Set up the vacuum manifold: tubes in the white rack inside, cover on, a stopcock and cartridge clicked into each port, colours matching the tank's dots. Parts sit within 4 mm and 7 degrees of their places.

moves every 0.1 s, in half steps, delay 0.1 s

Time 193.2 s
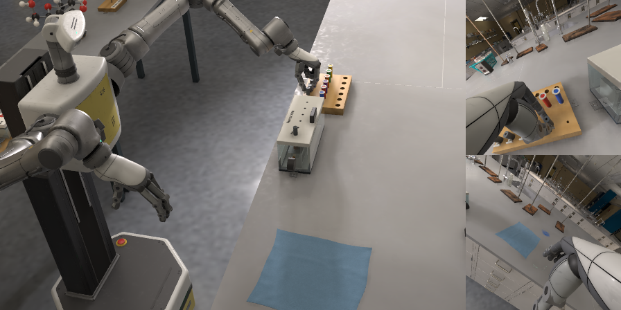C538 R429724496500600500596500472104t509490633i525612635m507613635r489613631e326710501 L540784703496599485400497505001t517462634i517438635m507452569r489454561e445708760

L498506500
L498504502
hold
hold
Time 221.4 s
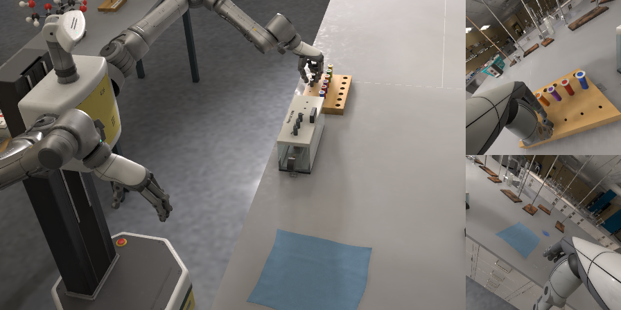C538 R429724496500600500596500472104t509490633i525612635m507613635r489613631e326710501 L545786719500600500400500506005t516465634i517435636m507454580r489456571e444709761

Lt501496500i501507500
Lt500499500i500504499
Lt500493498i501509497m500499499r500500499
Lt501487495i502514494m500500497r500500497
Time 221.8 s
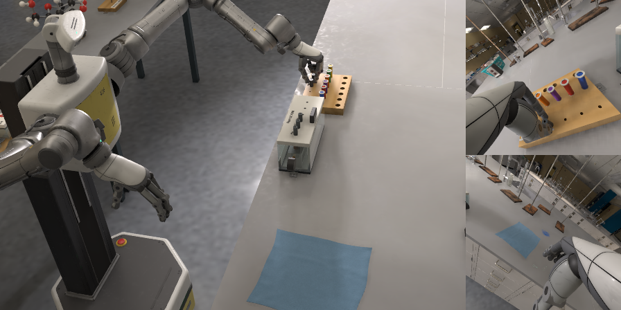C538 R429724496500600500596500472104t509490633i525612635m507613635r489613631e326710501 L545786719500600500400500506003t516464635i517438637m507453580r489456571e444709761

Lt502483494i503516493m500500496
Lt502484494r500500497
L498496500t502479493i504521492m500500497r500500497
L498482500t503468486i506532484m500500497r500500497
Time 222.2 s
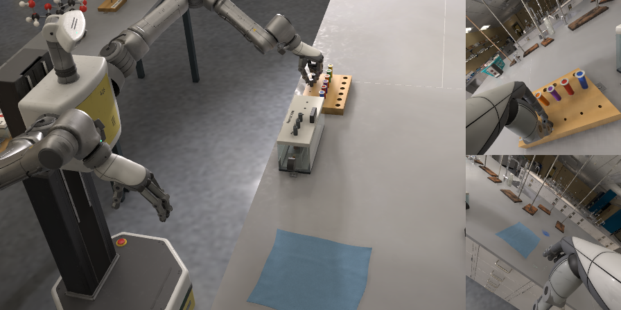C538 R429724496500600500596500472104t509490633i525612635m507613635r489613631e326710501 L545786719500600500400500506001t516463634i517439636m507453576r489456567e444709761

L498462498t505463482i507538479m500500497r500499497
L495436491t505463482i505539478m500500497r500499497
L492416479t505463481i507538478m500500497r500499497
L490408463500498500500t505463481m500500497r500499497e498464480
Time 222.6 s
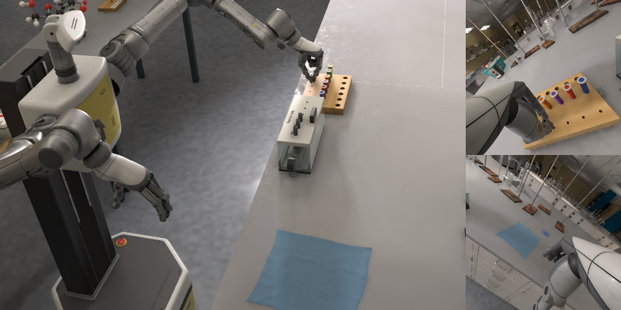C538 R429724496500600500596500472104t509490633i525612635m507613635r489613631e326710501 L545777718500600500400500506000t517461634i518439636m507453572r489455563e442705761

L488410446t505463482m500500497e501460472
L487418432t504464482m500499497r500499498e508462465
L484426424t504464482
L482436418500498500500t504463482m500499499
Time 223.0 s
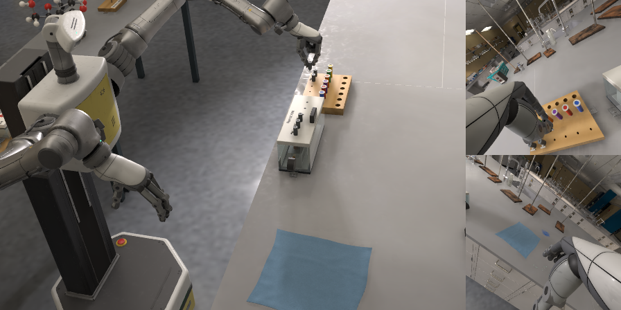C538 R428724496500600500596500472104t509490633i525612635m507613635r489613631e326710501 L543759705500600500400500505000t517461634i517439636m507452569r489454561e442697756

L481444412t504463482
L480454407500498500500t504463482e520468442
L480460403t504464482e519466436
L480468401500498500500t504464482
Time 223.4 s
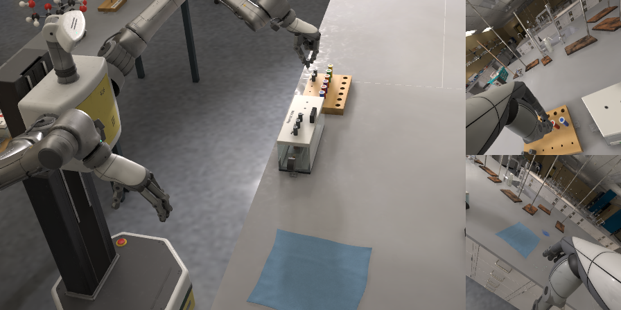C538 R429724496500600500596500472104t509490633i525612635m507613635r489613631e326710501 L539748686500600500400500503000t517461634i517439636m507452568r489454560e445690745

L478474399500498500500t504464482
L479486397500498500500t504464482
L479496397500498500500t504464482e524484424
L478510399t504464482e522488422
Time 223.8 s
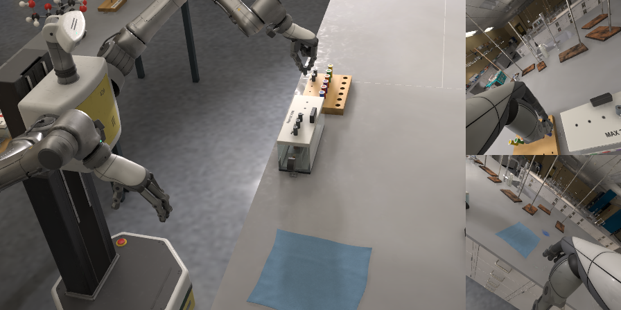C538 R428724496500600500596500472104t509490633i525612635m507613635r489613631e326710501 L535744664500600500400500502000t517461634i517439636m507452568r489454560e450686731

L480522403498498500500t504464482e524496424
L482544422t504464482e525510436
L486558442t504464482
L491558469500500500500t504464482
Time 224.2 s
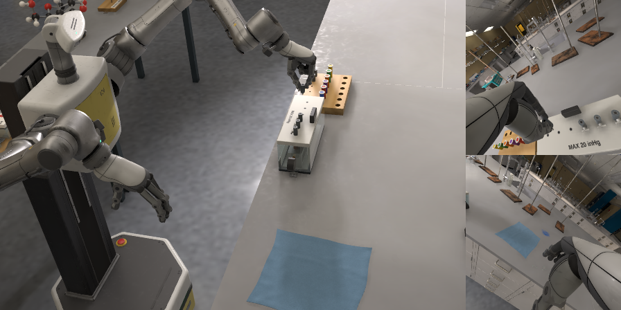C538 R428725495500600500596500472104t509490633i525612635m507613635r489613631e326710501 L531750644500600500400500500000t517461634i517439636m507452568r489454560e454687718

L497544490t504464482
L498524502t504464482
Lt504464482
Lt504464482
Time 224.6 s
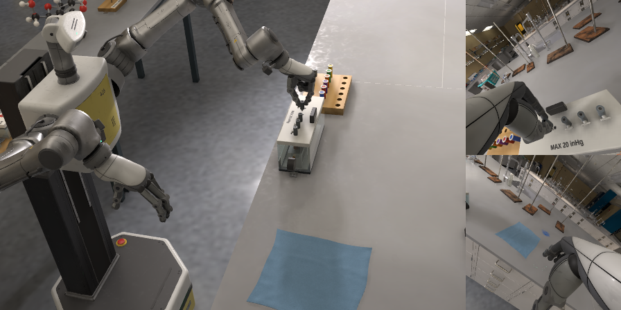C538 R429724496500600500596500472104t509490633i525612635m507613635r489613631e326710501 L531759641500600501400500500000t517461634i517439636m507452568r489454560e456689716

Lt504464482
Lt504464482
Lt504464482
Lt504464482
Lt504464482
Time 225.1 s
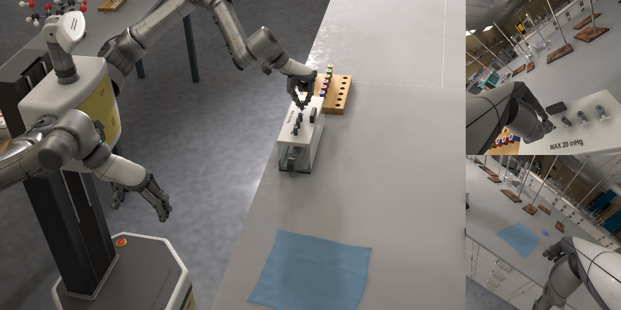C538 R428724495500600500596500472104t509490633i525612635m507613635r489613631e326710501 L530758641500600500400500501000t517461634i517439636m507452568r489454560e456689716

Lt504464482
Lt504464482
Lt504464482
Lt504464482
L500498504t504464482
Lt504464482
Lt504464482
Lt504464482i508539477
L500502502t504464482
L502508502t504464482
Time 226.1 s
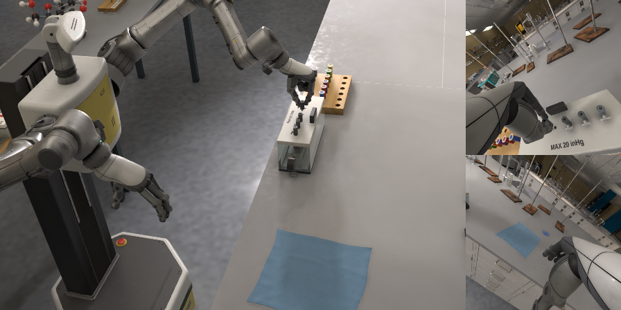C538 R428724495500600500596500472104t509490633i525612635m507613635r489613631e326710501 L531758641500600500400500501000t517461634i518439636m507452568r489454560e456689716

L502512502t504464482
L500512502t504464482
L498512502t504464482
L498510502t504464482
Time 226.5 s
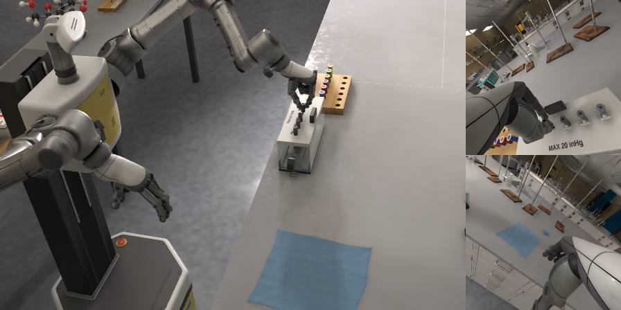C538 R429725495500600500596500472104t509490633i525612635m507613635r489613631e326710501 L531761641500600500400500500000t517461634i518439636m507452568r489454560e457691716

L498508504t504464482
L497510506t504464482
L497512506t504464482
Lt504464482
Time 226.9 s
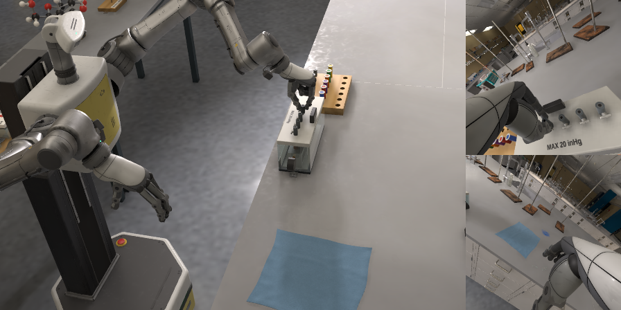C538 R428724495500600500596500472104t509490633i525612635m507613635r489613631e326710501 L531762641501600500400501501000t517461634i518439636m507452568r489454560e457691716

Lt504464482
Lt504464482
Lt504464482
Lt504464482
Lt504464482
L498510504t504464482
L498516504t504464482
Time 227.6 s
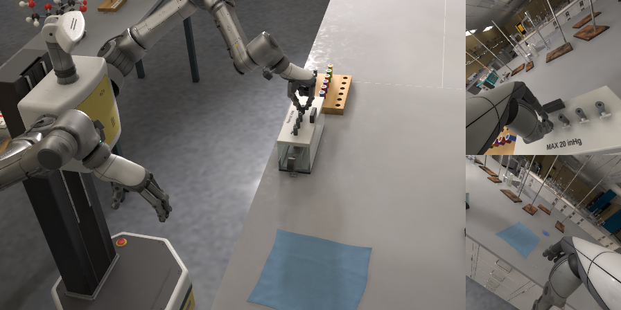C538 R428724495500600500596500472104t509490633i525612635m507613635r489613631e326710501 L531763641501600500400501501000t517461634i518439636m507452568r489454560e458691716

L498522504t504464482
L497526506t504464482
L499526506t504464482e505506492
Lt504464482
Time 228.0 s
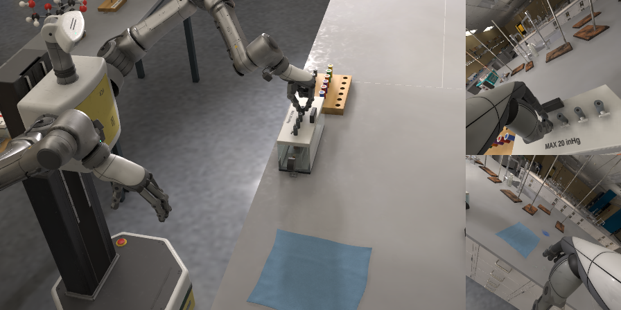C538 R428724496500600500596500472104t509490633i525612635m507613635r489613631e326710501 L531764641501600500400501501000t517461634i518439636m507452568r489454560e458692716

L498514504t505463482i508538478
L498508504t505464482
L500504504t505464482
Lt504463482
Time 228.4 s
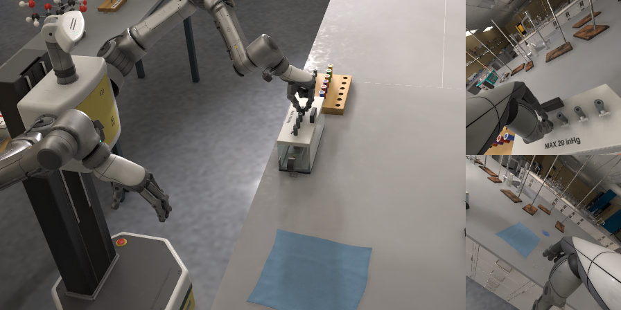C538 R428725495500600500596500472104t509490633i525612635m507613635r489613631e326710501 L531764641501600500400501501000t517461634i517439636m507452568r489454560e458691716

Lt505463481
Lt504463481
Lt504463482
Lt504463482
Lt504463482
L498504504t502480493i504521492
L498502504t500500499i500501500
L498500504t500501500i499500500
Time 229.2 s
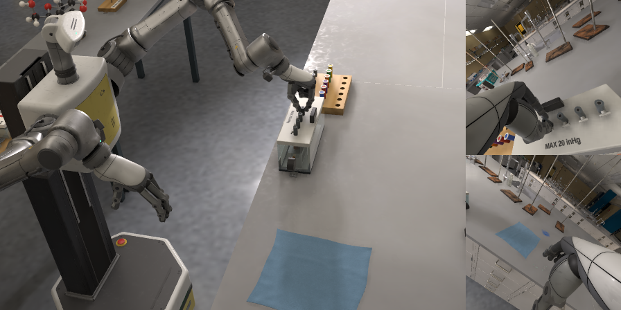C538 R428724496500600500596500472104t509490633i525612635m507613635r489613631e326710501 L531764641501600500400501501001t517462634i520438636m507452568r489454560e457691716

Li498500499
Lt500501500i499500499
Li499499499
Lt499504499i498495499m500500501r500500501
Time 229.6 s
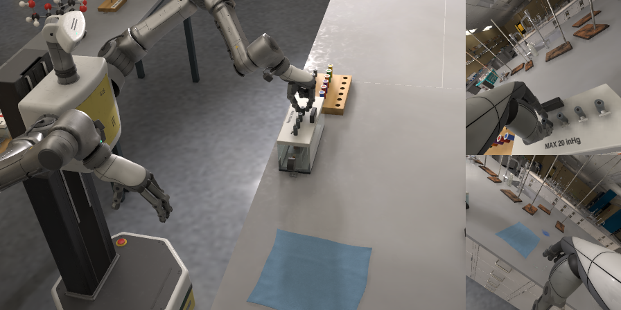C538 R429725495500600500596500472104t509490633i525612635m507613635r489613631e326710501 L531764641500600500400500501004t516464634i517436636m507452568r489454560e457691716

Lt499506500i498492499m500501505r500502505
L500486504r500501506
L499466506t500502501i500496501m499501508r500501506
L502446520i500499501r500501506
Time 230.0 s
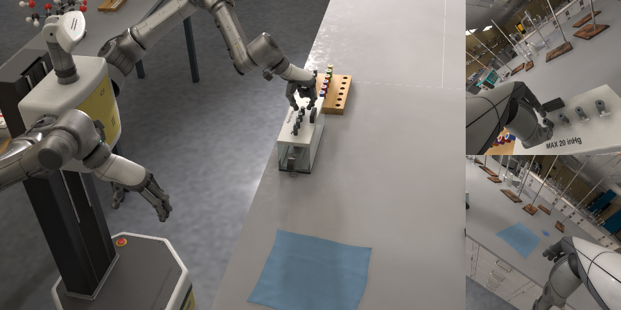C538 R429724495500600500596500472104t509490633i525612635m507613635r489613631e326710501 L531761642500600500400500500013t515470634i516429635m507453574r489455566e457690717

L505430547i500501500m499500505r500501505
L510432575e477482546
L516448598m500500502e476490560
L521468611500502500500i500501500m500500502e477502566
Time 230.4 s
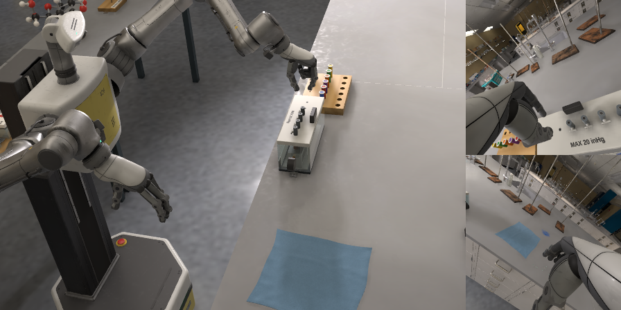C538 R428724495500600500596500472104t509490633i525612635m507613635r489613631e326710501 L533748656500600500400500501012t515469634i516429635m506453578r489456571e452687727

L522484613e479510568
L520494615500502500500e481516566
L520504615500502500500e481522564
L520514615500502500500e482526560
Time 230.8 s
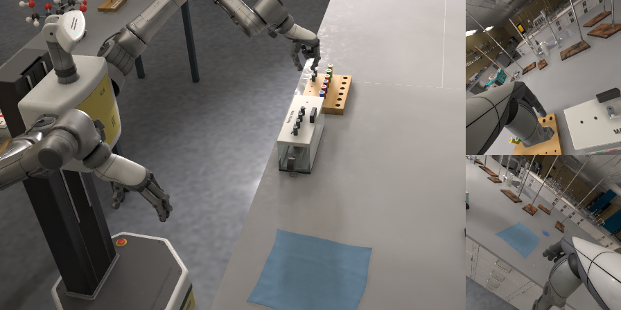C538 R429725496500600500596500472104t509490633i525612635m507613635r489613631e326710501 L538747679500600500400500502012t515469634i517430635m507453580r489456571e446689742

L520522615500502500500e484528555
L519530611500502500500e485530551
L519538609e487532545
L517548604500502500500e490532539
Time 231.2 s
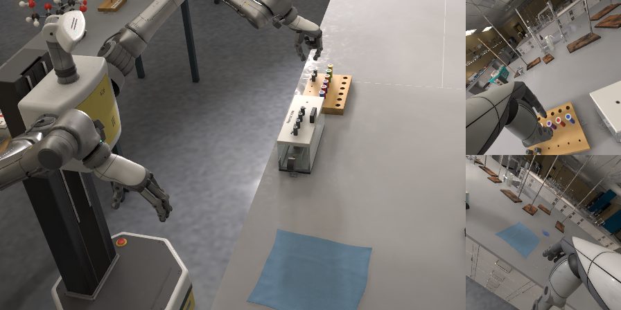C538 R428724496500600500596500472104t509490633i525612635m507613635r489613631e326710501 L543753703500600500400500504012t515469634i517430635m507453580r489456571e442696754

L518558598
L515570590
L514580580
L510588561
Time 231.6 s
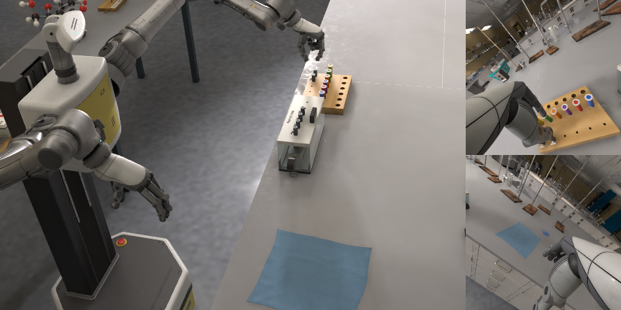C538 R429724496500600500596500472104t509490633i525612635m507613635r489613631e326710501 L546768722500600500400500505012t515469634i517430635m507453580r489456571e441703762

L506588541e512530505
L502576522e514524499
L499556508e512518497
L498532502
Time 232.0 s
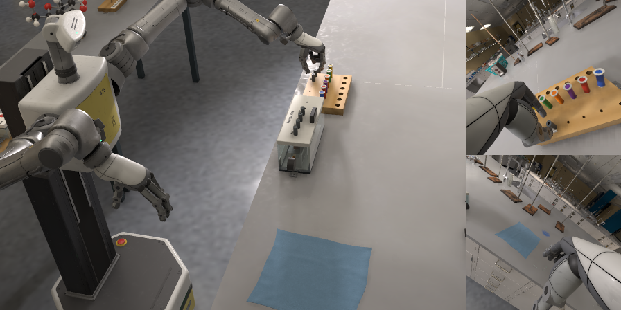C538 R429724496500600500596500472104t509490633i525612635m507613635r489613631e326710501 L548784728500600500400500505012t515469634i517430635m507453580r489456571e443709763

L498512502
hold
hold
hold
hold
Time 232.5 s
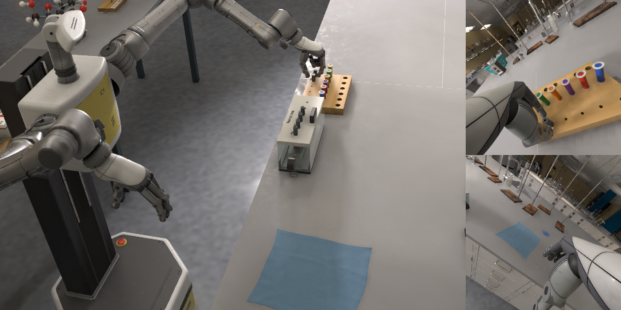C538 R429724496500600500596500472104t509490633i525612635m507613635r489613631e326710501 L548786728500600500400500505012t515469634i517430635m507453580r489456571e443709763

hold
L498498500
hold
L498498498
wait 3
L498500502500502500500t501496500i500503500
L498502500t501495500i500505500
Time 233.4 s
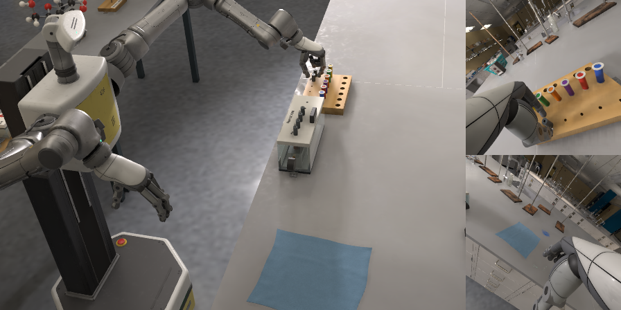C538 R429724496500600500596500472104t509490633i525612635m507613635r489613631e326710501 L548786728500600500400500505011t515468634i517430635m507453580r489456571e443709763

Lt501495500
Lt501495500i501505500
Lt501496500i501505500
Lt501496500i501505500
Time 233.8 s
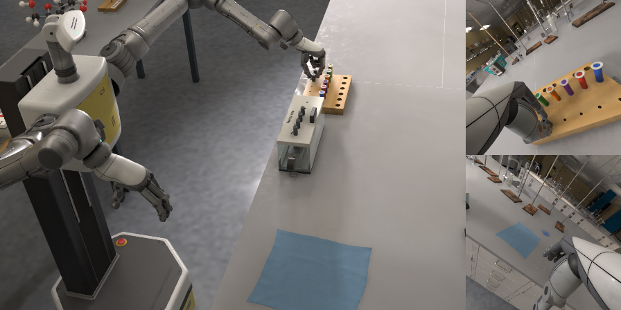C538 R429724496500600500596500472104t509490633i525612635m507613635r489613631e326710501 L548786728500600500400500506002t516463635i517435636m507453580r489456571e443710763

Lt500497499i500503499
Lt501491497i501509497m500500498r500500498
Lt501485494i502514494m500500496r500500497
Lt501484494i502515494r500500497
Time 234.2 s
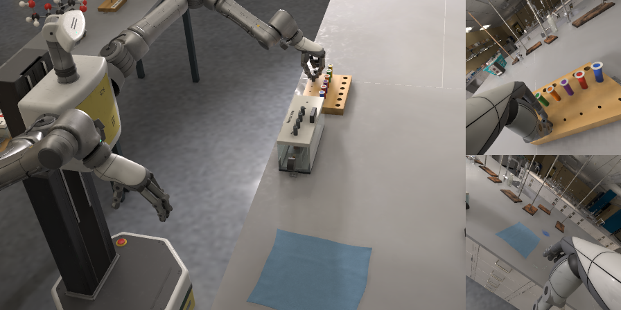C538 R429724496500600500596500472104t509490633i525612635m507613635r489613631e326710501 L548786728500600500400500506000t517462634i517437635m507453578r489456569e443710763

L498496500t502482493i503518492m500500497r500500497
L496480500t503470487i505529486m500500497r500500497
L496462498t504464482i507534481m500500497r500500497
L495436491t505464482i507534481m500500497r500499497
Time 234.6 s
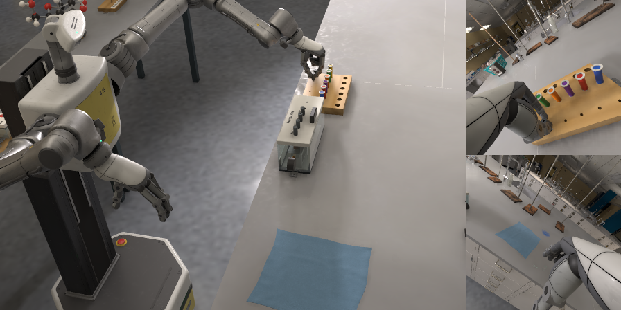C538 R429724496500600500596500472104t509490633i525612635m507613635r489613631e326710501 L548784727500600500400500506000t517461634i518438635m507453575r489456566e443709763

L494418479t504467484i505532483m500500497r500499497
L490408461t503474489i504524489m500500497r500499497e496466483
L488410446t502483494i503517494m500500497r500499497e501462474
L485416432500498500500t502482493i503518493m500500497e505464470
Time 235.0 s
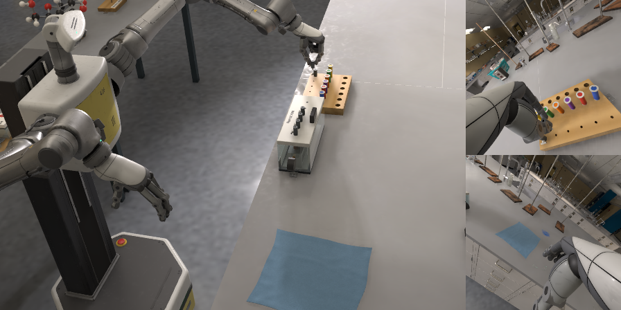C538 R428724496500600500596500472104t509490633i525612635m507613635r489613631e326710501 L546765720500600500400500506000t517461634i518438635m507453571r489455562e441702761

L484426424t501484495i502516494m500499497r500499498e510466465
L482436418t502482493i502519492r500499499
L481444412500498500500t502483494i502518493
L480454405t502480492i503520491
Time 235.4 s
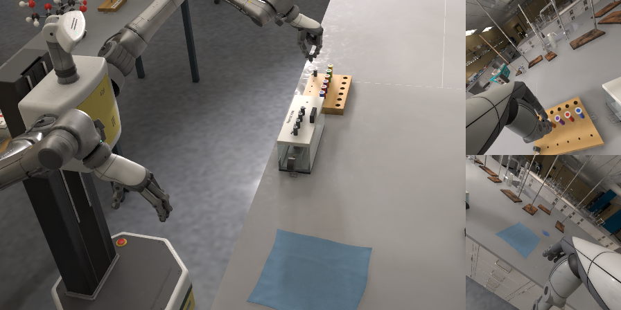C538 R429724496500600500596500472104t509490633i525612635m507613635r489613631e326710501 L543751702500600500400500504000t517461634i518437635m507452568r489453560e442695754

L480462403500498500500t503476490i504524489e522470444
L480470401t503472488i505527487e520470440
L478474399500498500500t503474489i505526488e523474436
L478484399t503473488i505527487e525480434
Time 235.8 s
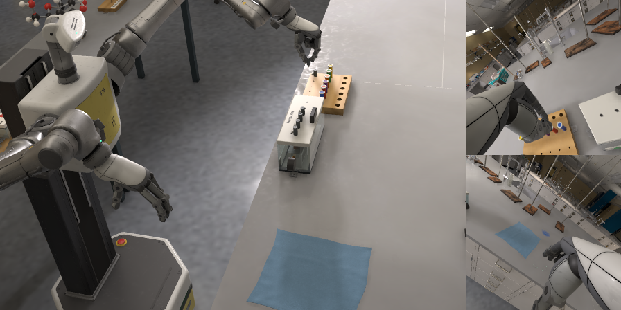C538 R429724496500600500596500472104t509490633i525612635m507613635r489613631e326710501 L539744681500600500400500503000t517461634i517438635m507452568r489453560e446689742

L478494399500498500500t504469486i506530485e525482430
L478510399t504466483i506533482e526490428
L478524403500498500500t503469486i505530485e527498430
L482544420t504466483i506533482e528508441
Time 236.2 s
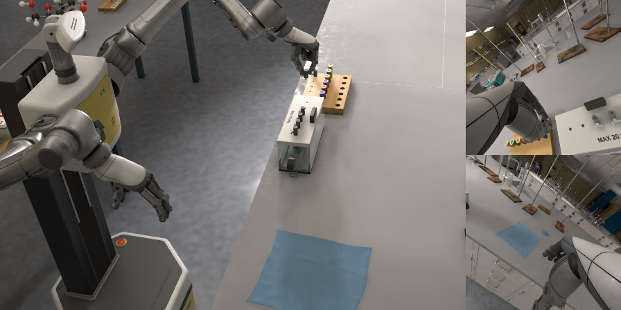C538 R428725495500600500596500472104t509490633i525612635m507613635r489613631e326710501 L535746659500600501400500501000t517460634i518438635m507452568r489453560e451686728

L486558440t505465482i507535481e527516455
L491558469498500500500t505465482e521520472
L497544492t503471487i505529486m500499499
L498524502t502479492i504521491m500499498r500499499
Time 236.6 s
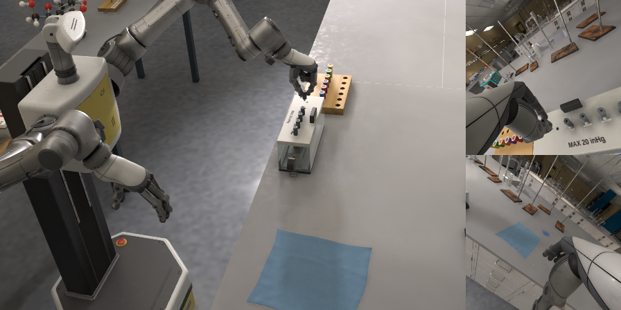C538 R429725495500600500596500472104t509490633i525612635m507613635r489613631e326710501 L533757650500600500400500501000t517460634i517438635m507452568r489453560e455689722

Lt501485495i503516494m500499499
Lt501485495
Lt501484494m500500501r500501501
Lt502483494
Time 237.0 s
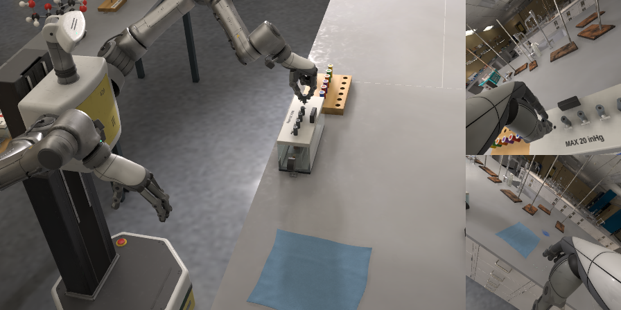C538 R428724495500600500596500472104t509490633i525612635m507613635r489613631e326710501 L533758650500600500400500501000t517461634i518438635m507451567r489453559e455689723

Lt502484494
Lt502484494
L498498502t502484494
Lt502484494
L498504500t502484494
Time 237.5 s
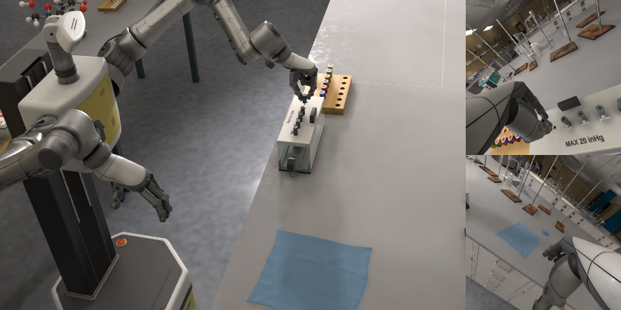C538 R428724495500600500596500472104t509490633i525612635m507613635r489613631e326710501 L533758650500600500400500501000t517461634i518438635m507451567r489454560e455690723

L498510500t502484494
L500514500t502484494
L500512502
L500510504
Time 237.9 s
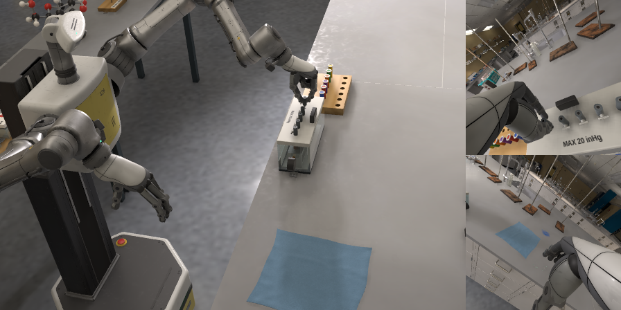C538 R429725495500600500596500472104t509490633i525612635m507613635r489613631e326710501 L533761649500600500400500501000t517461634i518438635m507451567r489454560e456691722

L498508504
L496508504
L496510504t502482494i502518493
L498510504t503478492i503522491
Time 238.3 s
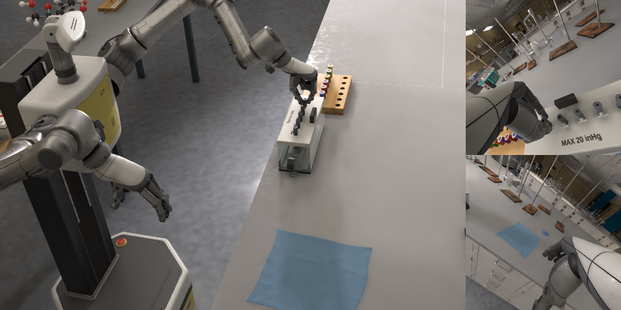C538 R428724495500600500596500472104t509490633i525612635m507613635r489613631e326710501 L533762649501600500400501501000t517461634i518438635m507451567r489454560e456691722

Lt503475489i504526488
Lt504471487i506529486
Lt504468485i506532483
Lt505465482i507535480
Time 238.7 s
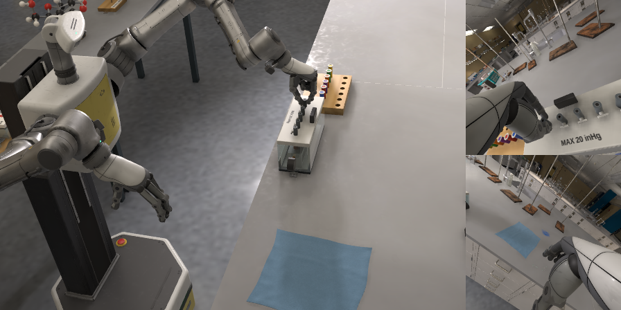C538 R428725495500600500596500472104t509490633i525612635m507613635r489613631e326710501 L533763649501600500400501501000t517460634i518438635m507451567r489454560e456692722

Lt505465482
Lt505465482i507534481
L496512502t505465482
L496518502t505465482
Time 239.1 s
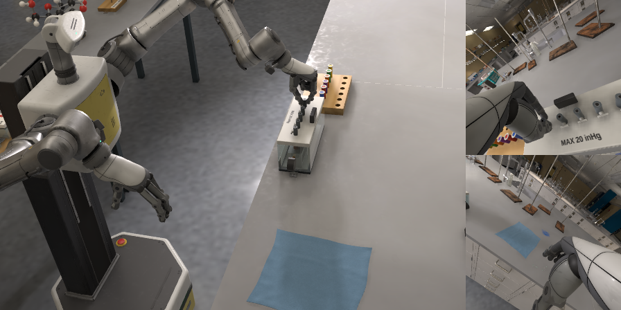C538 R428724495500600500596500472104t509490633i525612635m507613635r489613631e326710501 L533763649501600500400501501000t517460633i517438635m507451567r489454560e456692722

L498522504t505465482
L500522504t504465482
Lt504464482
Lt505464481i506528483
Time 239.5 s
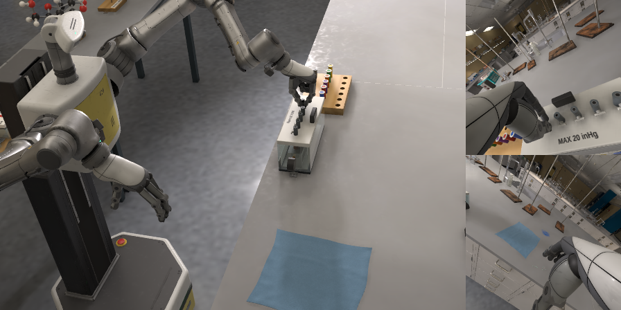C538 R428724495500600500596500472104t509490633i525612635m507613635r489613631e326710501 L532764649501600500400501501000t517460634i518444633m507451567r489454560e457692722

L499512506t505464481
L499506506t505464481
Lt505464481
Lt505464481
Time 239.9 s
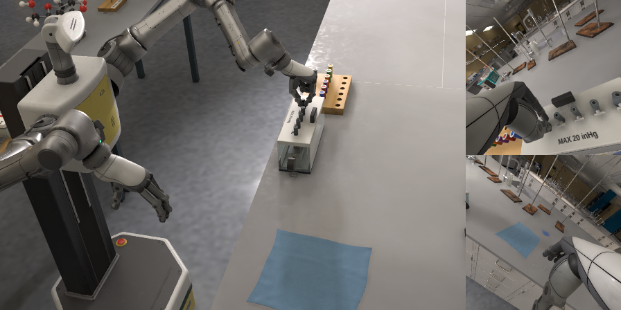C538 R428725495500600500596500472104t509490633i525612635m507613635r489613631e326710501 L533764649501600500400501501000t517460634i518443633m507451567r489454560e457692722

Lt505464482
Lt505464482
Lt505464482
Lt505464482
Lt504465483i506528484
L499502506t503474489i504519490m500502503r500501502
L499500506t500493497i500502499m500501504r500501506
Lt499507501i499489502m500503509r500503510
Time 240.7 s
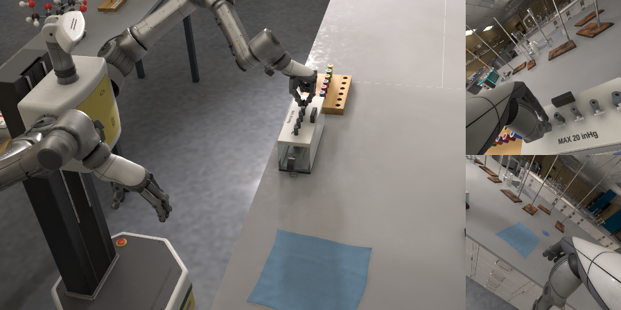C538 R428724495500600500596500472104t509490633i525612635m507613635r489613631e326710501 L532764649501600500400501501000t517460634i518443633m507451568r489454560e457692722

Lt498510501i498486502m500501510
Lt498511501i498485502r500501505
Lt499509501i499493501m500499504r500500502
L498498504t499506500i500499500
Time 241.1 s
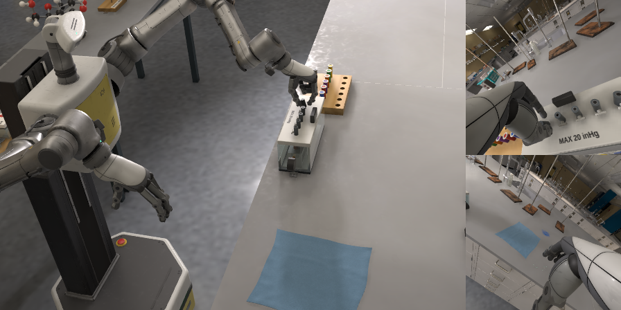C538 R429724496500600500596500472104t509490633i525612635m507613635r489613631e326710501 L533764649500600500400500501012t515469634i516429635m507453579r489457570e457692723

L499496506t500501500
Lt501498500i500502500
L499498506t501497500
Le501496492
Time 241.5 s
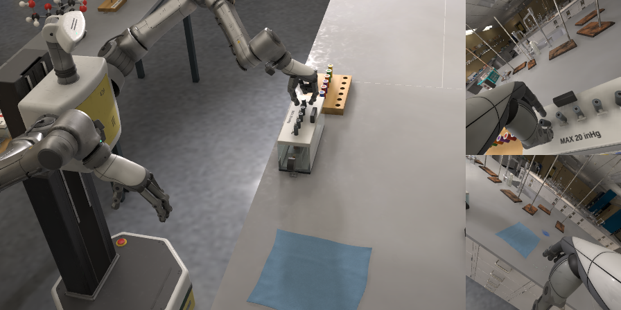C538 R428724495500600500596500472104t509490633i525612635m507613635r489613631e326710501 L533764650500600500400500501014t515471634i517429636m507453580r489457571e456692723

hold
Lt500499500
hold
hold
